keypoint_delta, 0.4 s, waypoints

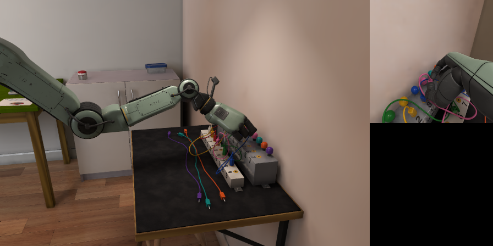R 221 414 920, 57 74 36, 54 -2 -84, 0, tips 23 42 128, 26 68 130, 8 54 76, -14 52 67. Base. Camera 529, 0 38 93, 100 0 0

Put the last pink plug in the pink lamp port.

R499504499501500501501500501t501510495i500490495m500500500r500501499 B500500500
